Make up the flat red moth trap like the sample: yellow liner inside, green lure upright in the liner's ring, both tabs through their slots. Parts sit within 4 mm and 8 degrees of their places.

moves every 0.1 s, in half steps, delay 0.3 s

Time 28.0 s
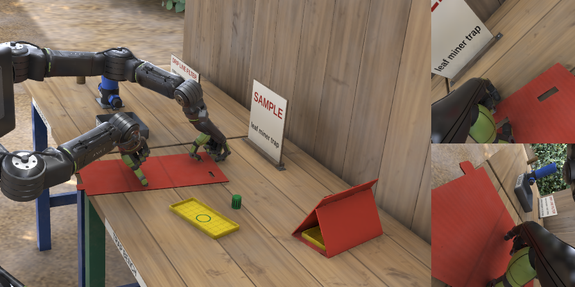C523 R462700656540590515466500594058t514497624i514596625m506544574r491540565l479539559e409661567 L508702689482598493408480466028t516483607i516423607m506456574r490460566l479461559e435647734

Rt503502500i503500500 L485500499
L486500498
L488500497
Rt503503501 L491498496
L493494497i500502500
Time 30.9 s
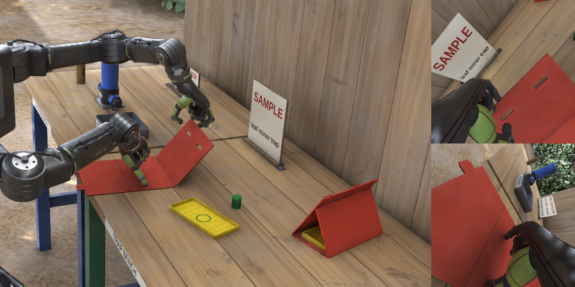C523 R462700656540590515466499594058t515497624i515597625m506544574r491540565l479539559e409661567 L494674686479598496404479482027t516483607i516425606m506456574r490460566l479461559e431637741

L453472486500516504500i500502500
L439468484500518504500
L434470481500520504500
L432478480502518505500
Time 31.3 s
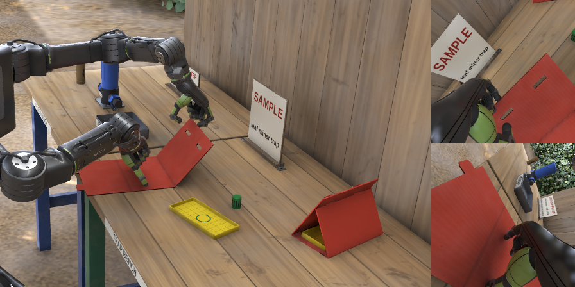C523 R462700656540590515466499594058t515497624i515596625m506544574r491540565l479539559e409661567 L492673685478598496404478484028t516483607i516423607m506456574r490460566l479461559e431636741

L434486479502516505500
L436490480500512504500i500501501
Ri501497500 L437494479498508504500
L436500476499504502500i499500500e495494506
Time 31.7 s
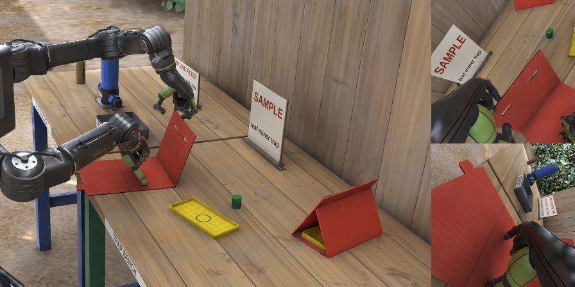C523 R462700655540590515466500594058t515498624i515596625m506544574r491540565l479539559e409661567 L481667682477597498403477495028t516483607i516424607m506456574r490460566l479461559e428634744

L438506477e496494505
Rt505505501i501496501 L443512479i500499500e497496501
L449516482
L459512484
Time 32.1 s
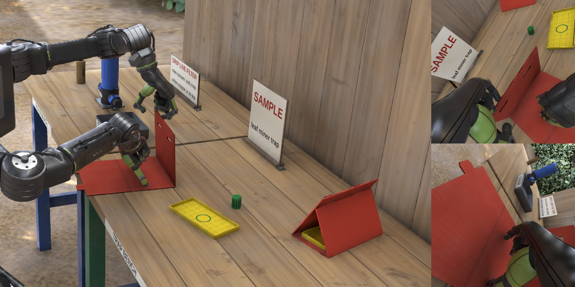C523 R462700656540590515466500594058t515497624i515596625m506544574r491540565l479539559e409661567 L466666677475597500403475502028t516483607i516424608m506456574r490460566l479461559e427634746

L470510488i500500499
hold
L500498500
L519490507
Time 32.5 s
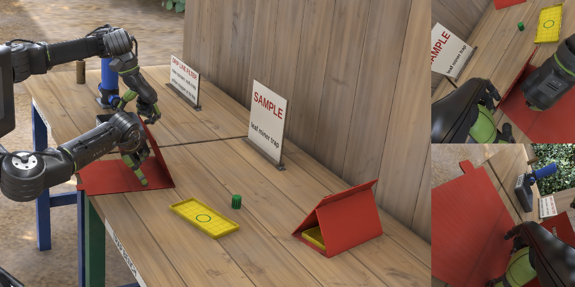C523 R462700656540590515466500594058t515497624i515596625m506544574r491540565l479539559e409661567 L456668674475597500403475502028t516483607i516423608m506456574r490460566l479461559e426634746

L536484513
L556484518i500501500
Ri502495501 L567486523
L572494526
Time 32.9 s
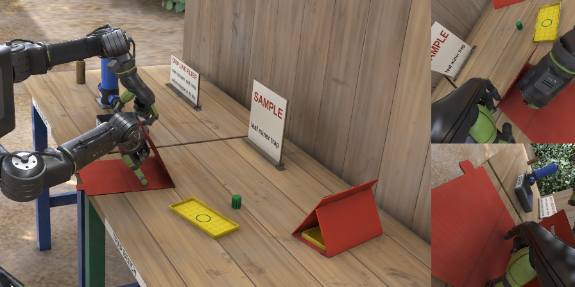C523 R462700656540590515466500594058t515497624i515596625m506544574r491540565l479539559e409661567 L456669674474597500403474502029t517483607i516422607m506456574r490460566l479461559e426634746

L573500524501496498500
L570508520501490498500
R499512497t505506501i501495502 L566514519502486496500
R499508497 L558518517500486496500
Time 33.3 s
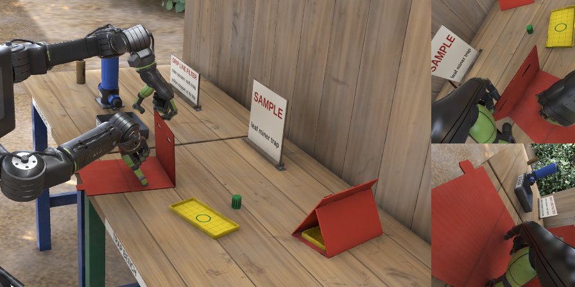C523 R462700656540590515466500594058t515497624i515596625m506544574r491540565l479539559e409661567 L469666679474597500403474503028t517483607i516423607m506456574r490460566l479461559e427634746

R499502497 L550518515500486496500
R498492499 L542508514502488496500
R496482498 L537496511502492496500e508492488
R496474498t503502500i501499499 L528480507
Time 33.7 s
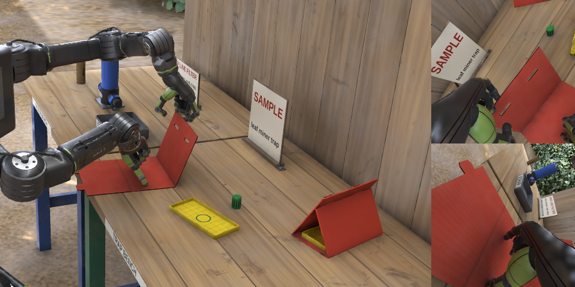C523 R462700655540590515466500594057t515498624i515596626m506544574r491540565l479539559e409661567 L484669683475597498403475494028t517483607i516423607m506456574r490460566l479461559e429636743

R496470498t497497500i499503499 L518470504
R496480498t496495499i499504498 L507478503
Rt496496499i499504499 L502488501
L498496499
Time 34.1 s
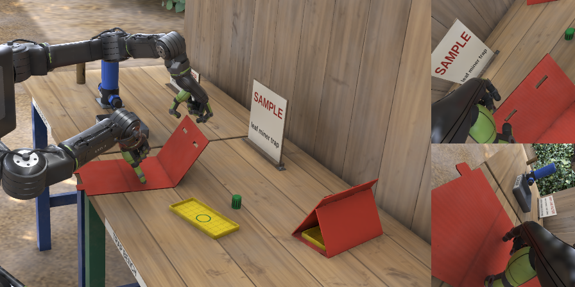C523 R462697655540591514466500594050t520503625i516591627m506544574r491540565l479539559e409659567 L493669686477597497404477488028t516483607i516423607m506456574r490460566l479461559e431635741

hold
R498498499
hold
R494496499502504501500t500507498i500490495 L496488498498502499500t499506508i499491513
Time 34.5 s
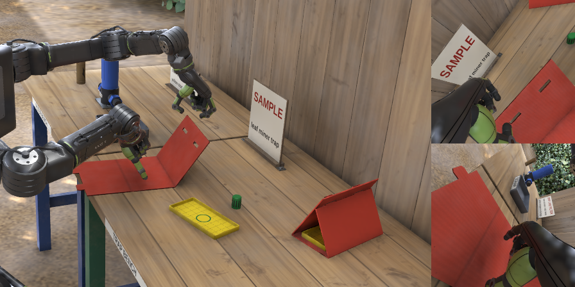C523 R461694655540591514466500594056t516498624i515595625m506544574r491540565l479539559e410658567 L494667687477597497403477488028t516483607i516423607m506456574r490460566l479461559e431634740

R487494496505508503500t500512492i500487490 L495470497498506499500t499512515i499484518
R478492491509512504500t500513486i501485483 L488462492497516496500t498517515
R469490485510516507500t500511485i500493489e486502464 L477468484495526496500t500513509
R465490485511520510500t500504491i500497493 L468480483495532496500t502507503i500497501
R460488485513522511500t500503497i499500500 L465492481495534496500t501502501
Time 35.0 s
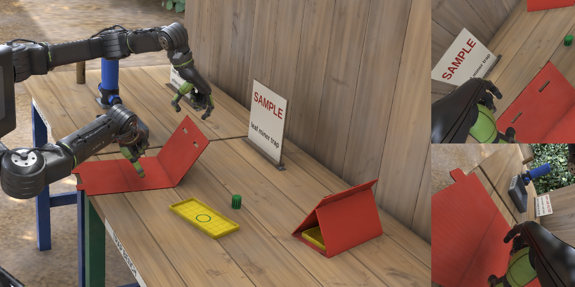C523 R461694655539591515469498595044t516505622i515586620m506544574r491540565l479539559e409659565 L494664687477597497403477490039t516489615i515413620m506456574r490460566l479461559e431633740

R459488484515524510500t500507499i501494499m500500498r499501499l500500499 L464502478494534495500t499501500
R460486483515524510500t500503500i500498499m500500499r499500500l501500500 L464506478494534495500
R460486483514524511500t500506499i501494498m500500498r500500498l500500498 L466506479494534495500
R459486484514524511500t500497499i500503499m500500501r500500501l500500501 L466506479494534495500
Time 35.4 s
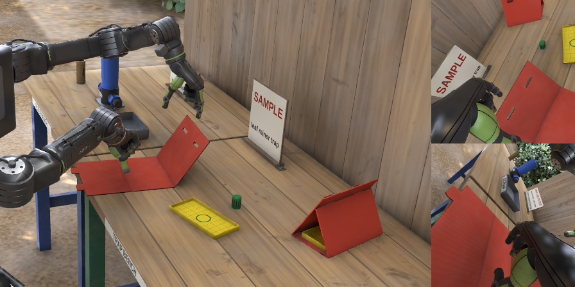C523 R453692652535592517483489598031t516515608i516578609m506544574r491540565l479539559e405660557 L488660683480598499403481513056t517502625i515405625m506456574r490460566l479461559e429633743

R459490484513524511500 L465512481494534495500
R459490484513524511500m500500502 L465514481493532497500e485508517
R460488483514524511500 L467516482493532497500e486508515
R460488483514524511500 L469520481494532495500e487512514
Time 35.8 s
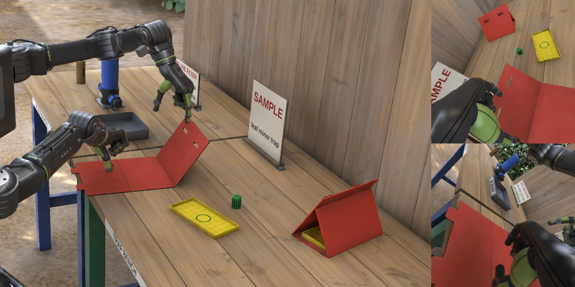C523 R444689649531593521505476597025t516519607i516575607m506544573r490540565l478539559e400662548 L480662678485599499410487541057t515502624i515404625m506456574r490460566l479461559e425636748

R460488483514524511500 L471526482495532496500e486514515
R457488484514524511500 L470530483495532496500
R459490484513524511500 L472538484494532495500
R460496485513524511500 L474550485494532495500
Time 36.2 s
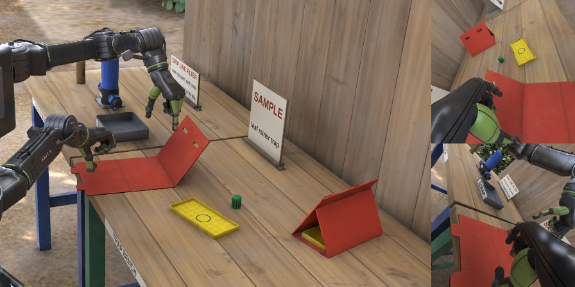C523 R435687645528593525524468591029t516516607i516577607m506544574r490540566l478539560e393666541 L474667674488599498422492562057t515502624i515404625m506456574r490460566l479461559e422638751

R465508485513522511500 L479564488495528496500
R469526487513520511500 L484576492497524496500
R478534491510516507500 L489572495496518498500
R489536495505510503500 L495558497496512498500
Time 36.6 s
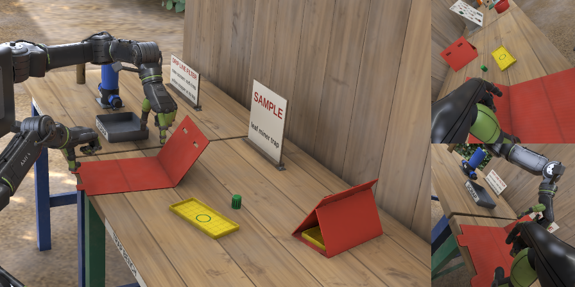C523 R426686642525592530543462582029t516516607i516578607m506544574r490540566l478539560e386671537 L469677671491600496439497579057t515502624i515404625m506456574r490460566l479461559e419642754

R496528498502504501500 L498536499498506499500
L498514499
hold
hold
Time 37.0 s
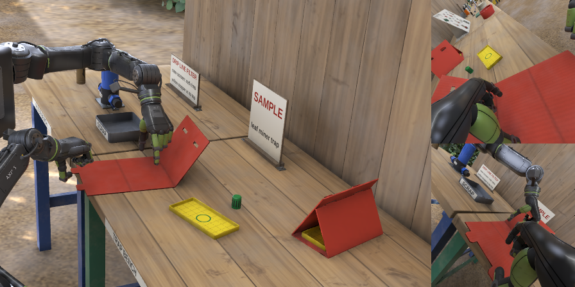C523 R423692641524591533552459575029t516516607i516578607m506544574r490540566l478539560e378680536 L467690670492600495448500586057t515502624i515404625m506456574r490460566l479461559e417647755

R499514497 L498508499501500498500
R502532496500498500500 L501518498
R504540497 L501522498
R504540500 L501520498500502500500
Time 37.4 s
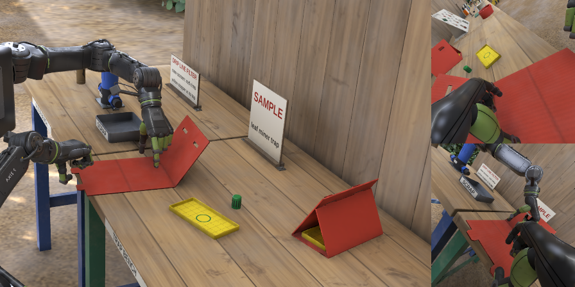C523 R423694641524591533553459575029t516516607i516578607m506544574r490540566l478539560e377681536 L468692670492600495449500586057t515502624i515404625m506456574r490460566l479461559e417648755

R510532503 L501520498
R515520505 L499516497
R519508507 L498512499
R519500507 L497512501
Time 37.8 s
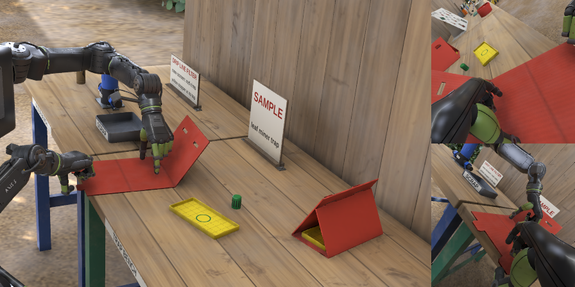C523 R424703641523591533552459575029t516516607i516578607m506544574r490540566l478539560e374684536 L468698670492600496450500587057t515502624i515404625m506456574r490460566l479461559e417649755

R513492504 L497514501t500499500i500499500
R506484501e514484498
R503476499e515482496
R501468498e514484498
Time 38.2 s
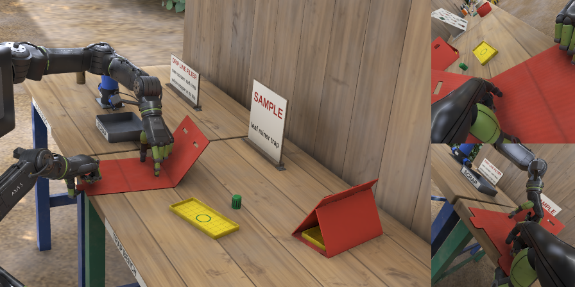C523 R428705643524591533552459575029t516516607i516578607m506544574r490540566l478539560e376685538 L468699670493600496450500586058t515503624i515405625m506456574r490460566l479461559e418650755

R504462500498506504500 Lt500498501
R510454503496512503500
R516450503496516505500t500501499 Li501498500
R522446504496518505500 Lt501497500
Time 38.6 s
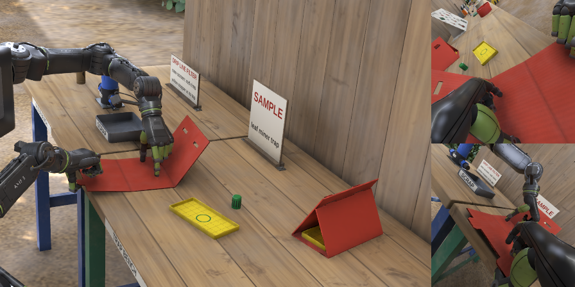C523 R429700643524591533553459575030t516516607i516578607m506544574r490540566l478539560e379682538 L468699670493600495450500586058t515503624i515405625m506456574r490460566l479461559e418650755

R530444508495520506500
R538444509493522505500 L497514501500500500500i500498500
R544446510492522507500
R550450511494524508500 Lt500497501
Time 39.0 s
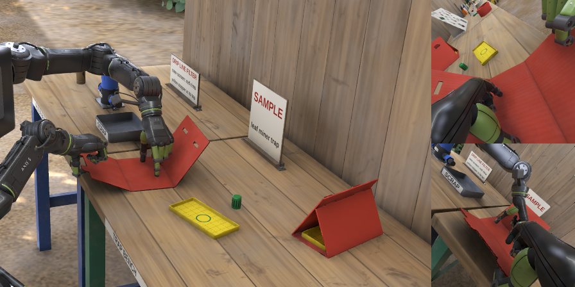C523 R432691643524593528561463570030t516516607i516578607m506544574r490540566l478539560e386679542 L468699670493600496450500586058t515503625i515404626m506456574r490460566l479461559e418650755

R556456514494524508500
R561464516495524506500
R564472515495524506500 Lt500496501
R566480516496524509500 Lt500493501i500504501m500500499r500500499l500500499
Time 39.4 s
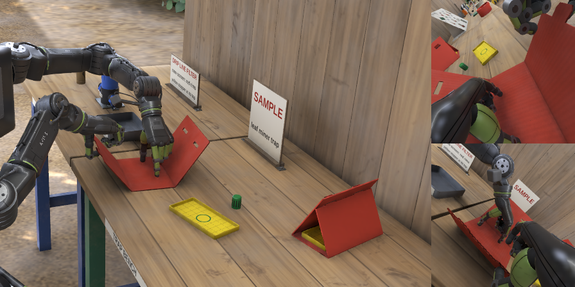C523 R441680645523595519574470560029t516516607i516578607m506544574r490540566l478539560e398671552 L468699670493600496450500586058t515503624i515404626m506456574r490460566l479461559e418650755

R567488517497520507500 Lt500488501i500509501m500500497r500500497l500500497
R565496518498512504500 Lt500483501i500515501l501500497
R560502518499506502500 Lt500481501i500517501m500500497r500500497
R554508517 Lt501484501i501513501m500500497r500500497l501499498
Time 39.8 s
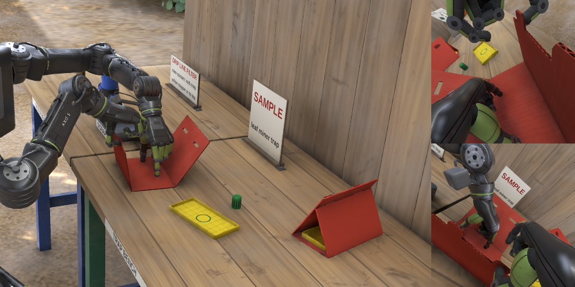C523 R457674649519598511586478545029t516516607i516578607m506544574r490540566l478539560e407664563 L468699670493600496450500586058t515503625i515404626m506456574r490460565l479461559e418650755

R546510515 Lt501491500i501507500m500500497l500500498
R535510510499500497500t499501499 Lt500497500i500501500m500500497r499500497l500500498
R520508505 Lt500501500i500497500m500500497l500500498
R506502501 Lt500504500i500495500m500500497r500499498
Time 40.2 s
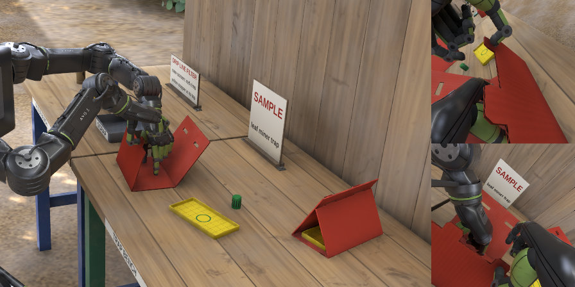C523 R469675654518598509589480542029t516517607i516578607m506544574r490540566l478539560e411661572 L469698670494600496450501586044t515494625i515414627m506456570r491460561l479460556e418650755

R489494495 Lt500505500i500493499m500500499l500499500
R475488488e498492481 Li500493499m500500501r500499501
R458484482t500499500 Lt500506500m500500503r500500502l500500502
R442484478 Lt500508499i500495499m500501508r500502504l501502504
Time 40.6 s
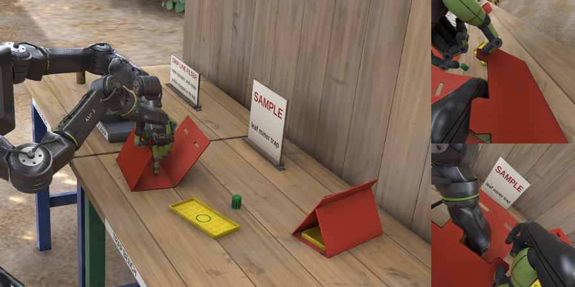C523 R473676655519598508588480542028t516517606i516578607m506544574r490540566l478539560e411660575 L469698670494600495450501586043t515493625i515415627m506456566r490460559l479460553e418650755

R431490478501494498500 Lt500509499m500500506r500502504
R428498479502488496500 Lt500511499m500500505
R430506480504482495500t500499500 Lt500512498i500499500r500500502l500500502
R434512481505478494500 Lm500500501
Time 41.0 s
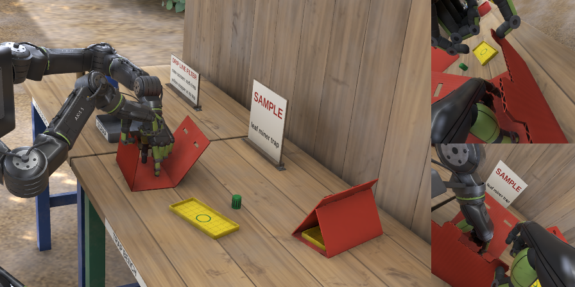C523 R463673651519598509588479542029t516517607i516578607m506544574r490540566l478539560e410660569 L469699669493600496450500586049t515495625i515406625m506457572r490460562l479461556e418650754

R442514483503480495500 L494508504t501506499r500499501
R451512487503484495500 L495502502r500499501l500499501
R459506489504486497500 L497492501t501502500i500502501
R461496488503490499500 L497480501t500499500i500503501r500500501
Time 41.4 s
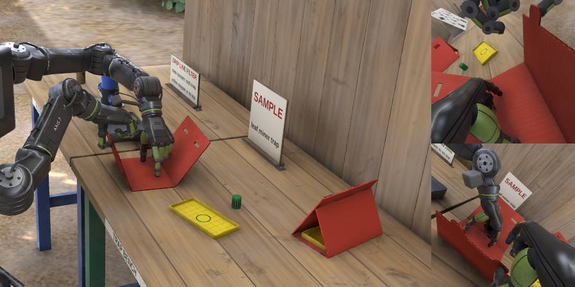C523 R448675647522596515581473553029t516516607i516578607m506544574r490540566l478539560e404666559 L469699670493600496450500586061t515505624i515403625m506457575r491461565l479462559e418650754

R464482487501494498500 L497470501t500496500
R469474490 L496470498t500495501
R481480493 L496482498i500499500e503488499
Li500499500
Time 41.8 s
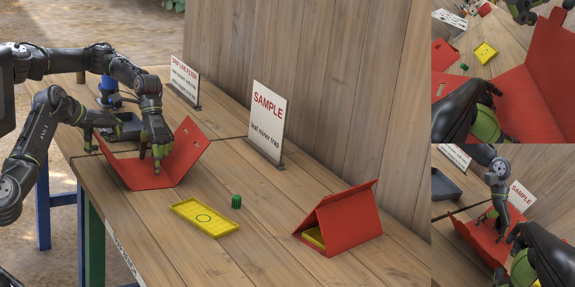C523 R441676645523596518575471559030t516516607i516578607m506544574r490540566l478539560e400669552 L468697670493600496450500586062t516508624i515404626m506457575r491460566l479461560e417650755

Lt499499500
L498498499
R499496497t500496504i499505507 L501494498500498500500t500495500i500505500
R506490483499500502500t500492512i499515517 L509482491500494500500t500491497i500511493
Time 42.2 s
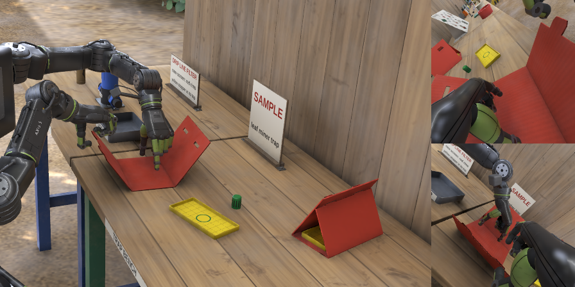C523 R437672643523595518575470560030t516516607i516578607m506544574r490540566l478539560e399667551 L468694670493600496450500586058t516503625i515404626m506457575r491460566l479461560e418648755

R517484466498500504500t500482517i500525515 L520466481503486499500t500488489i500510491
R528476447497500505500t497478511i500519507 L530450470503480499500t500488484i501512483
R536470435497500505500t500484504 L537440465503474499500t501491486i500503492
R538470430495500506500t500491500 L542434463502472496500i500503493
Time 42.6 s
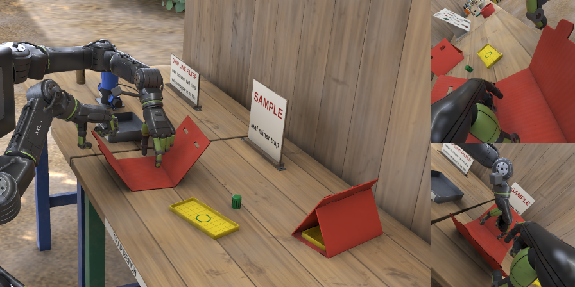C523 R438671641522596518575471560042t516510616i515590621m506544574r490540566l478539560e399667550 L470692669493600495447500585045t515495623i515414622m506457575r491460566l479461560e418648754

R538470430495500506500 L542432463502472496500t500498499i500501500
R537468431495502506500 L542432463504472497500t500494499i501508498m500500498r499499498l500500498
R537468431495502506500 L542432463504472497500t499498500i500502500m500500499r499500500l500501500
R537470431495500506500 L542434463503472499500t500494499i501506498m500500498r500499498l500500498
